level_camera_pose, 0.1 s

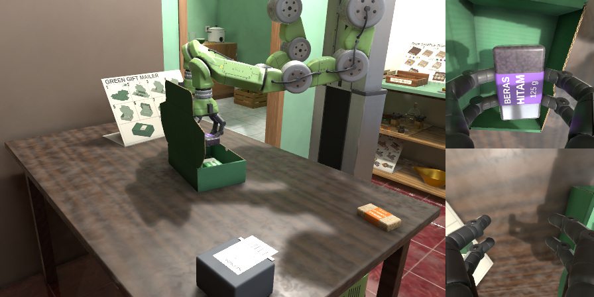R -131 405 1457, -8 100 -4, 46 0 -89, 76, tips 18 -46 146, 18 46 147, -18 46 147, -18 -46 146. L -55 427 1229, 4 100 0, 84 -3 55, 51, tips 18 33 140, 18 -35 135, -18 -33 131, -18 35 134. Base. Camera 544, 1 35 94, 100 -2 0
R467601614492600496546500411076t500500500i500500500m500500500r500500500 L486607557504600500584497555051t500500500i500500500m500500500r500500500 B500500500

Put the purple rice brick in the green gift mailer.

R467601614492600496547500411077i500501500m500501500 L481615563500600500588500547037t500480492i500526492m500524492r500472488
